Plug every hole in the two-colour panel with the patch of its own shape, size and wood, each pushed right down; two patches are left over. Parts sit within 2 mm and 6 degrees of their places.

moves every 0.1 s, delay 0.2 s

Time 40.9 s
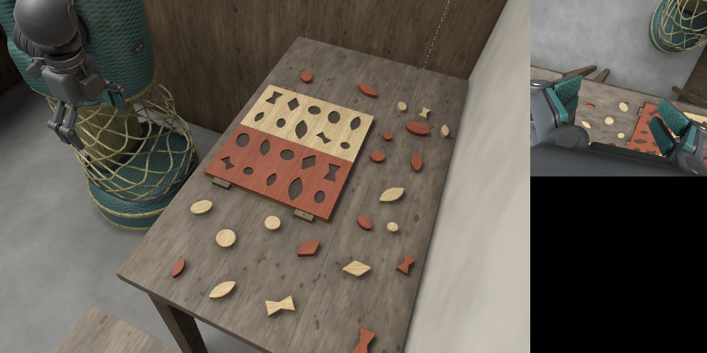C551 R417640395499600500546500589112e395545508

hold
B500500494
B500500479
R499500500 B500500461
R497500499 B500500449
B500500446
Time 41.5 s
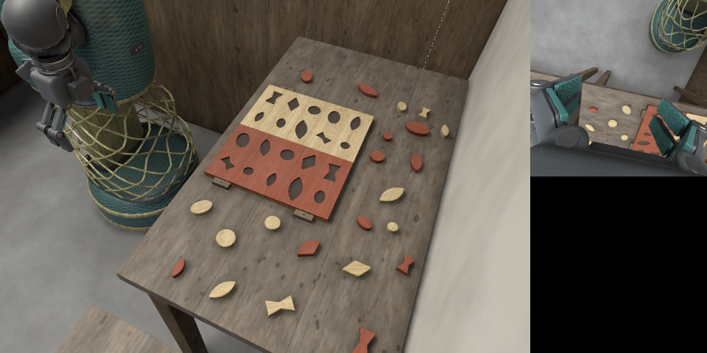C551 R409640393499600500550501586112e394545507

B500500451
B500500465
B501500484
R503500501 B506500500
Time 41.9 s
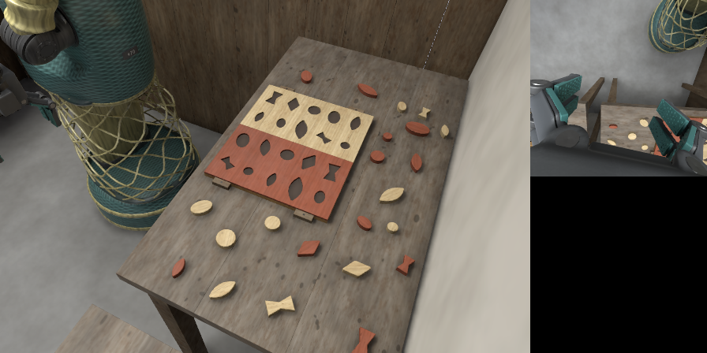C551 R381640386500600500563500578112e383545501

B518500511
B531501519
B543501525
B552501527
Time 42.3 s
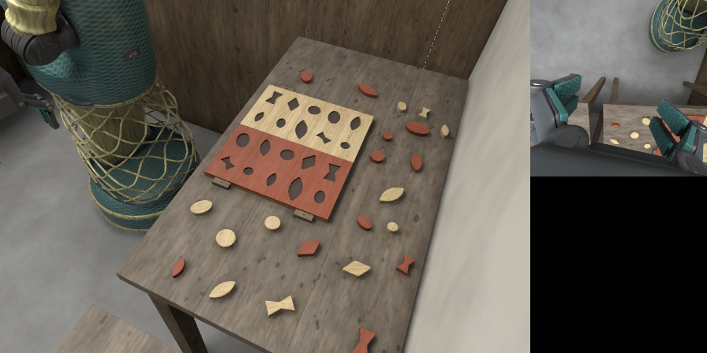C551 R387640383500600500562500578112e385545498

R501499500 B557502531
B560502534
R502500501 B559502531
B554502529
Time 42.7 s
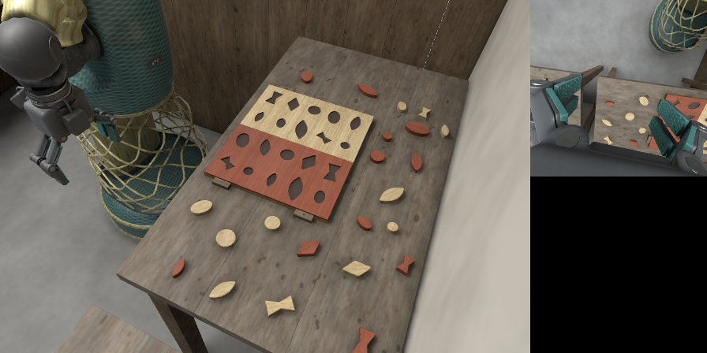C551 R423640372500600500555500584112e409545488

B547501525
B536501519
B523500513
R496498501 B510500505
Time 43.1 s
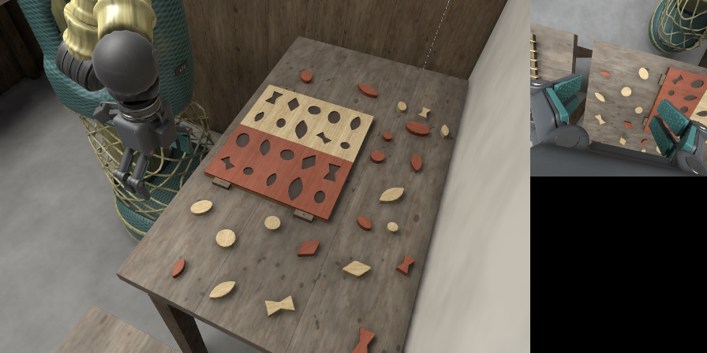C551 R457640366499600500548501588112e435545479

hold
hold
hold
hold
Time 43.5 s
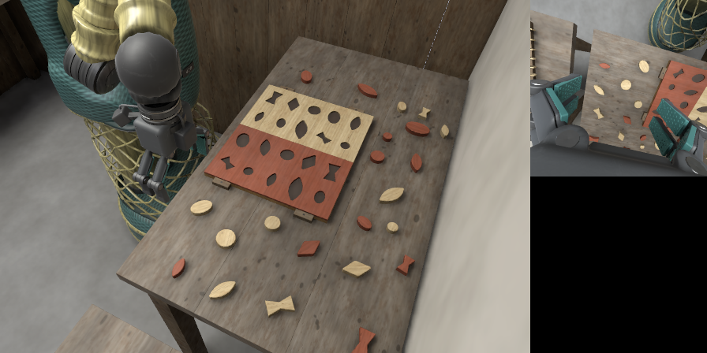C551 R462640365499600500546500589112e441545477

hold
hold
R507502502500501500460
R516504503500503500460
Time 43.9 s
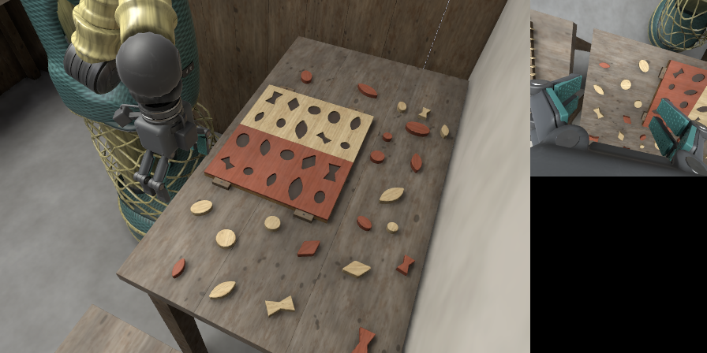C551 R463640365499600500546500589112e441545477

R526506504500504500460e512506501
R534509506500505500500e506503497
R542512507500505500500e511506497
R547515508500505500460e513507495
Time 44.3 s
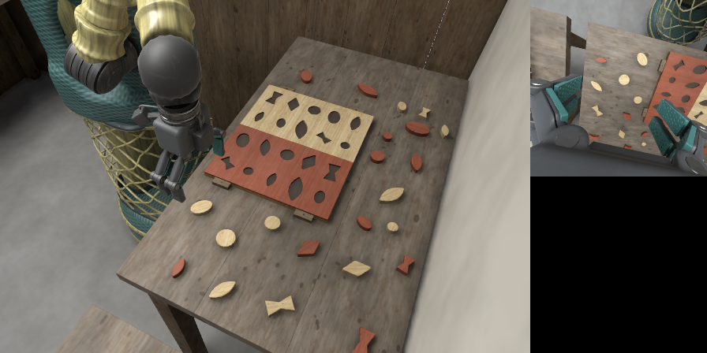C551 R471642366499600500550501586112e444546478

R550517509500505500460e511506492
R549518509500505499470e515509493
R548519508500506499500e513508489
R549520508500506499500e515510489
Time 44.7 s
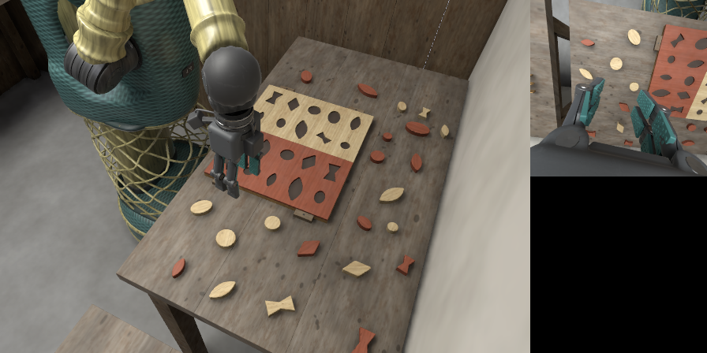C551 R492649370498600500557501582048e450549475

R548522508500505499500e516510488
R547523508500505499500e516511486
R546523507500505499500e519514488
R545525507500505499500e517514484
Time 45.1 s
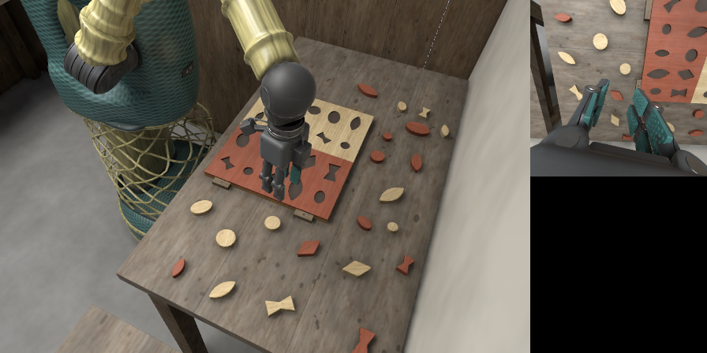C551 R514659374498600500564501577041e458554471

R546527507499506499500e519516485
R545528507499506499500e519518484
R543530508500505499500e519519483
R542531507500505499500e523523487
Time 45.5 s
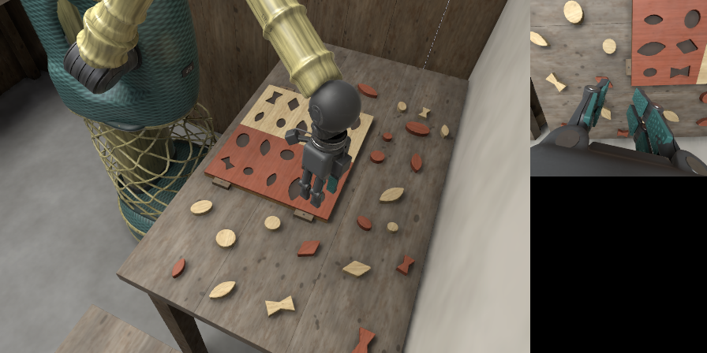C551 R534670377499600500570501571041e466561465

R540533506500505499500e528527493
R538536507500505499500e524526488
R534536506500505499500e518523483
R528534503500505499500e518524487
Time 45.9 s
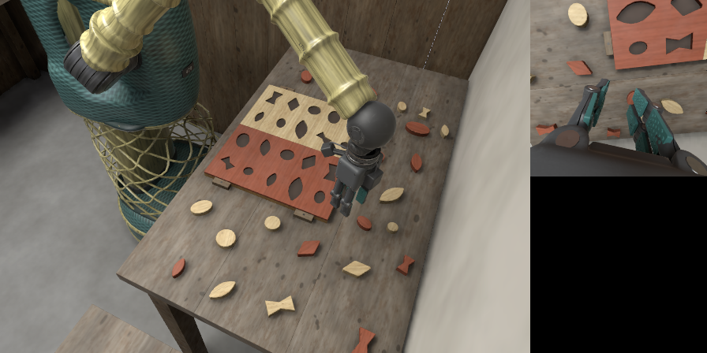C551 R552685381499600500576501565041e477572460

R521530502499505500500e517522494
R515525503499505500500e513518497
R508516502500504499500e508511499
R504509501500502499500
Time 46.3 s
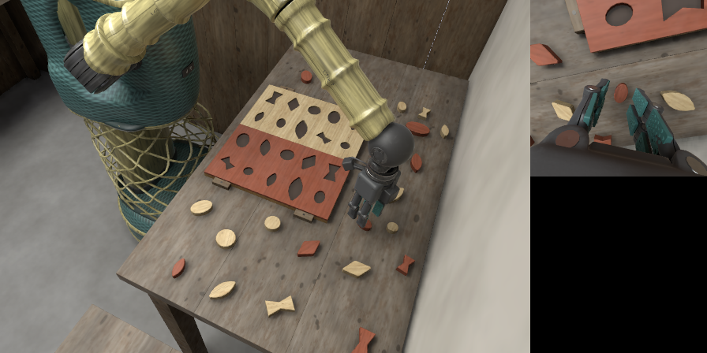C551 R564699382498600500581501559041e486583455

R502504500
hold
hold
hold
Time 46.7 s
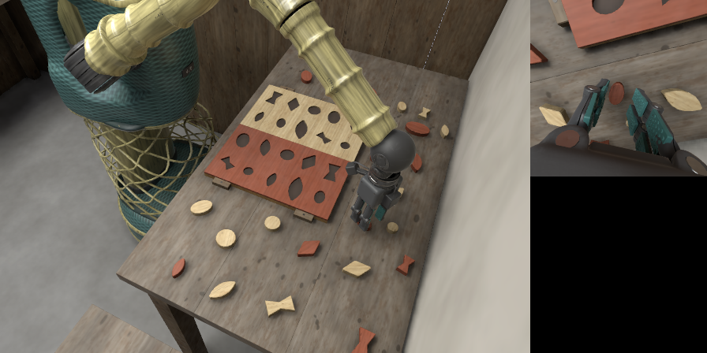C551 R566703383499600500582501557041e489586454

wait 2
R499500500
R498502500500499500500
R498504499500498500500
R498506499500498499500
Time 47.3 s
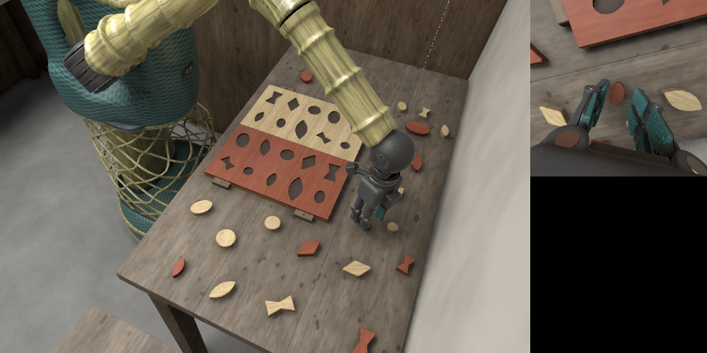C551 R565703383499600500582501557041e488586454

R499508500
R499508500
R500505500
R500503500
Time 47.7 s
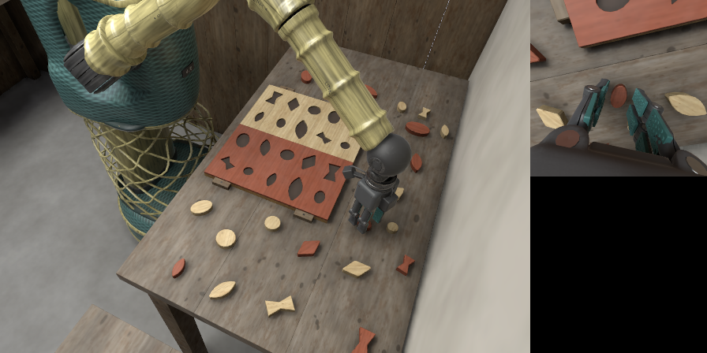C551 R565706382500600500581500559041e488586453

R500501500500500500460
hold
hold
hold
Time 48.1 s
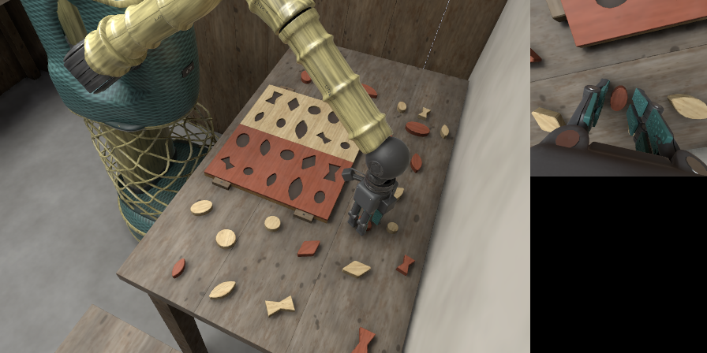C551 R564708382500600500581500559040e489587453

hold
R500501500
R500502500
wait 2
R500494500
R499486501
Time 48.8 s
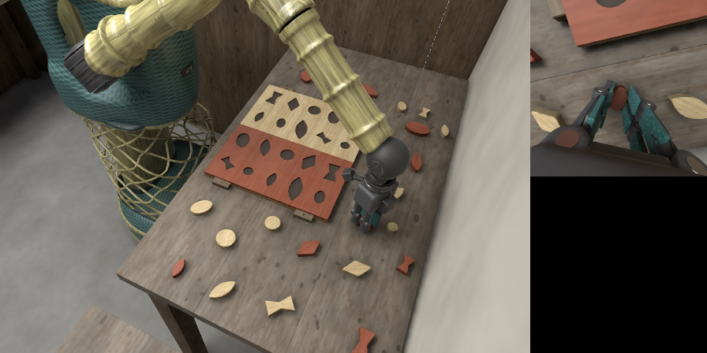C551 R565708382500600500581500559025e489587452

R497482502500505500500
R494484504500510500500
R490486506500514500500e491486506
R485486509500517501500e486482506
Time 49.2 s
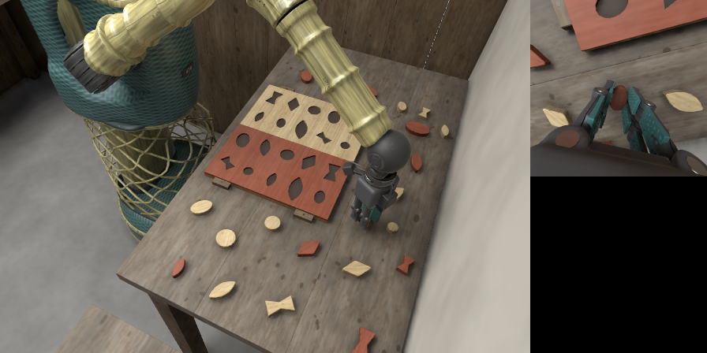C551 R564702383500600500584500555025e487585454

R480486511500519500500e483479505
R478489514501519500500e483480508
R477493514501518501500e483480506
R477497514500518501500e486483509
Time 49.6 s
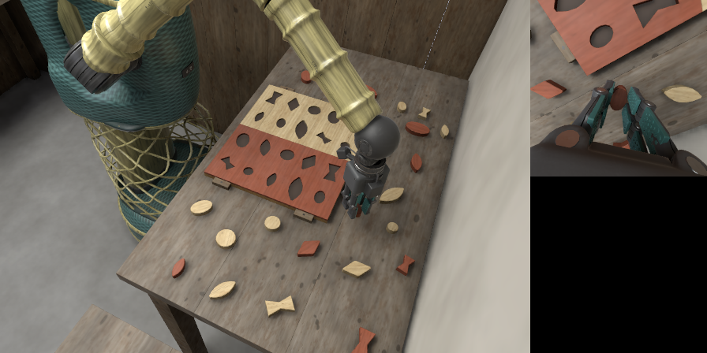C551 R556696387501600500595500531025e482577457

R477498514500519500500e488485512
R477500514500519500500e487486508
R479503513500518501500e488488505
R481506511500518500500e489490502
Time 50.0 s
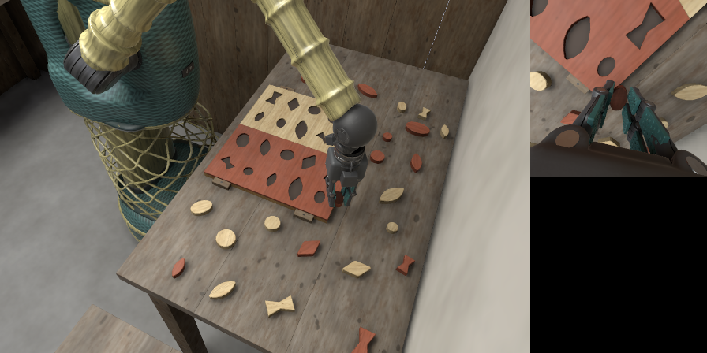C551 R546695393501600500600499502025e475569461

R485507509501518500500e494495504
R489506507501516500500e500499508
R494506504500512501500e502501505
R497505502500508501500
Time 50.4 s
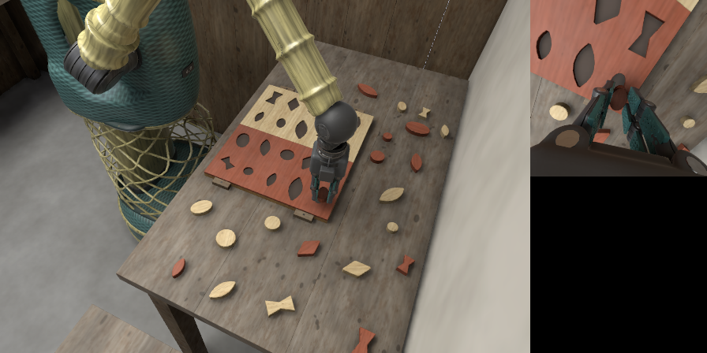C551 R538698397501600500597499475025e471565463

R498503501500504500500e499499498
hold
hold
hold
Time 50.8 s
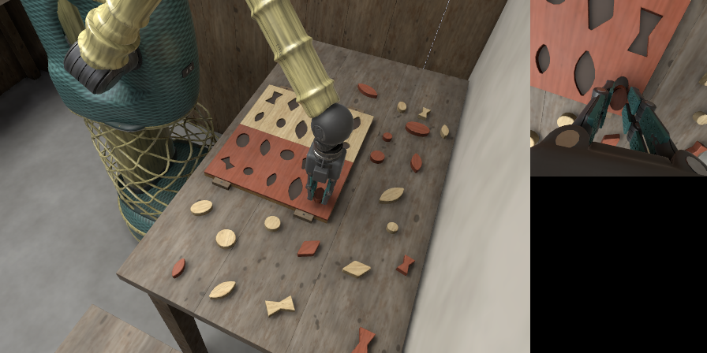C551 R537699398500600500594500465025e471565464

hold
hold
R501501503
R503504506500499500500
R503506507
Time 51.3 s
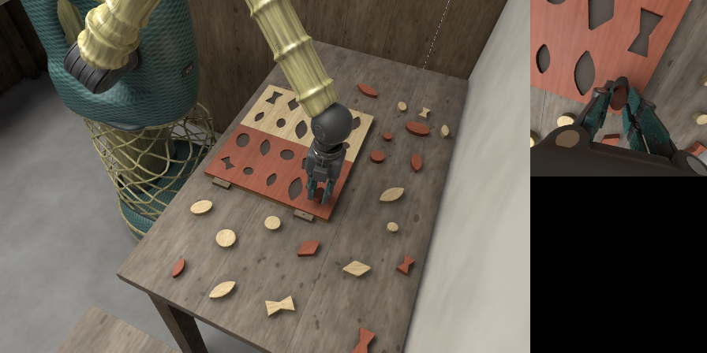C551 R537699398500600500594500465025e471565464

R502506505500499500500
R501506502500499500500
R500507500500499500500
R500506500500497500500
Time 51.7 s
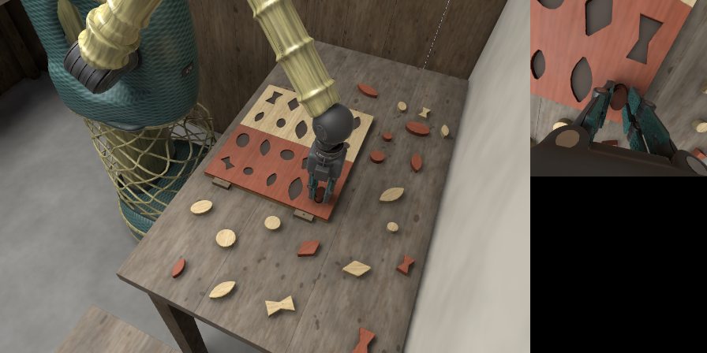C551 R538702401500600500594500467025e472566465

R500505500500496500500
R500505500500502500500
R501505501500507500500e501502497
R501502500500504500500e496498491
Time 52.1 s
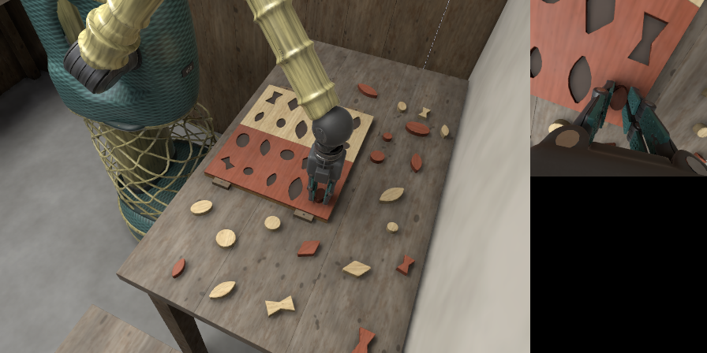C551 R538704401500600500595500469025e472566464

R500500500500498500512e494497488
R500500500500497500500
hold
hold
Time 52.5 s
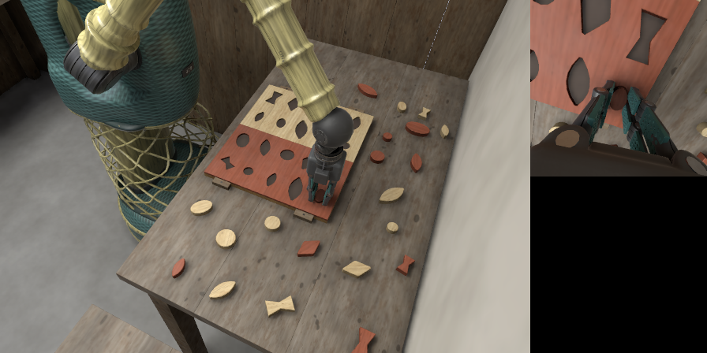C551 R538705401500600500594500466028e471566461

R500498500
R500492500
R500486500
R500489500501499500500
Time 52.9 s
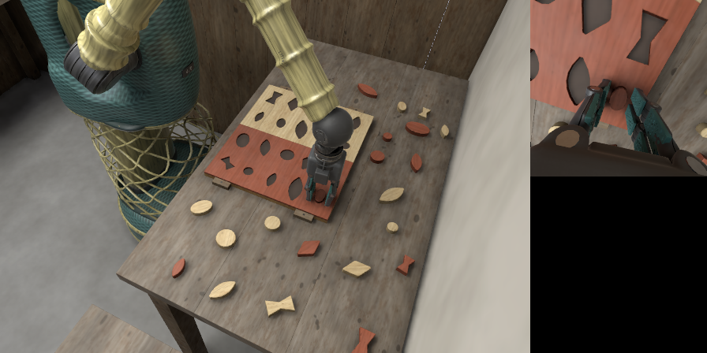C551 R538704401500600500594500467037e471566460

R500496500
R500501500
R500501501500500500463
hold
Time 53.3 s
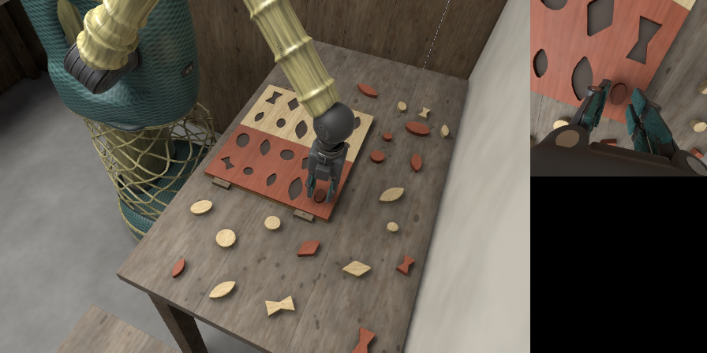C551 R538701400500600500595500468037e469564461

hold
hold
hold
R500503500
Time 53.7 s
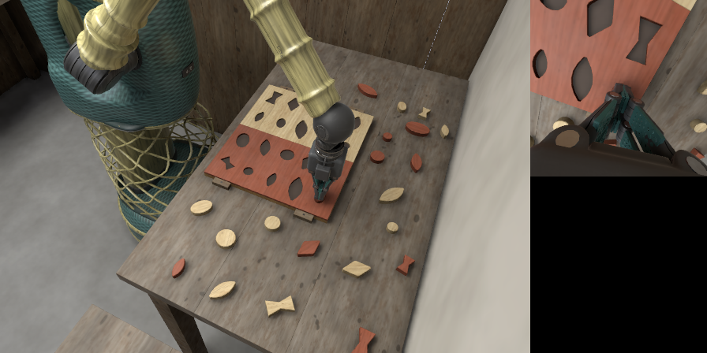C551 R538701401500600500595500468000e469564461

R500507500
R500508500
R500506500
R500503501
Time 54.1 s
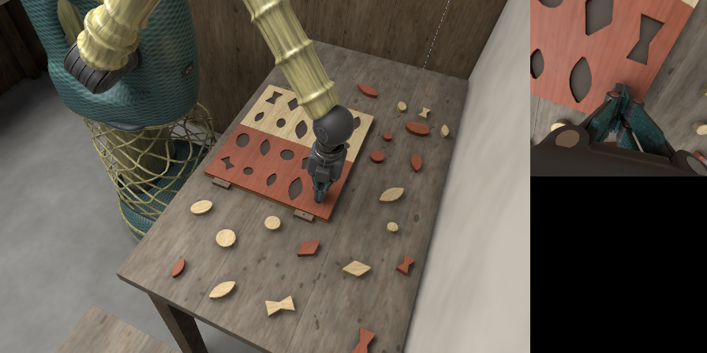C551 R538703401500600500595500468000e470565460

hold
hold
R500497500
R500492502500500500540
R504489510500497500540
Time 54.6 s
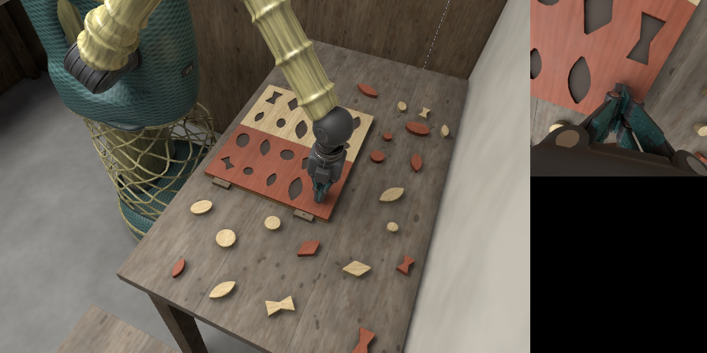C551 R538703401500600500595500468000e471565460

R509489521500494500540
R515491532500491500523
R518493539500489500500e495494512
R519493544500488500500e494494506
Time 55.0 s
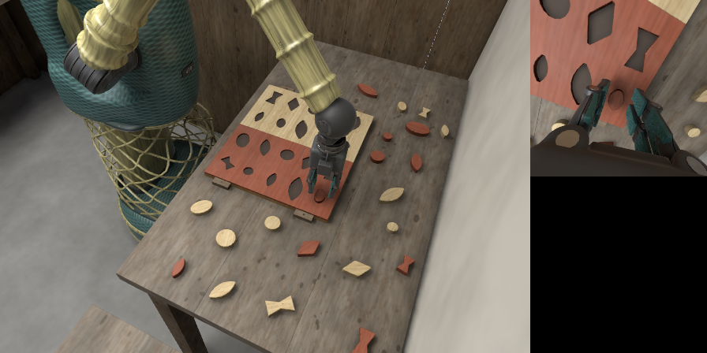C551 R540700405500600500596500472044e469564463

R519495545500488500500e496496509
R520496546500489500500e497497504
R521497547501489500500e498499502
R520497545501488500500e500500498
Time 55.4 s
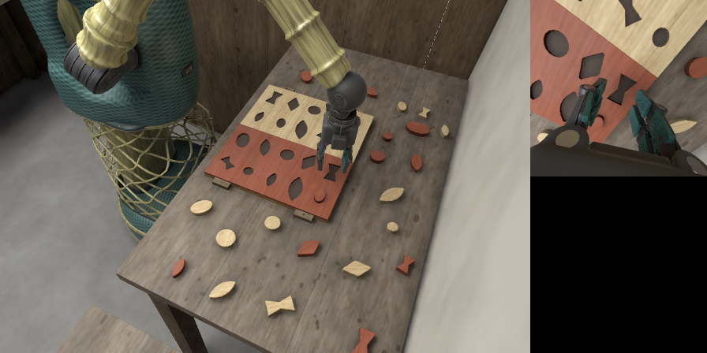C551 R548697424500600500599500489049e467562469

R521498546501488500500e503502502
R521499546501489500500e504503501
R521500547500489500500e506505500
R521500546500488499500e507506497
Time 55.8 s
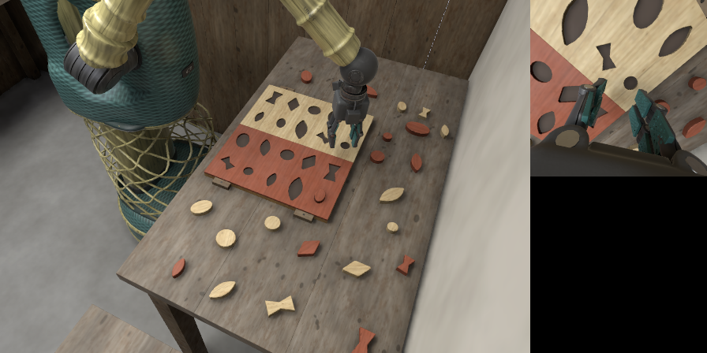C551 R557696444500600500600500507050e468562470

R520501545501488499500e509507497
R520502545501489500500e511509502
R520502546500489500500e513512499
R521503546500488500500e514514499
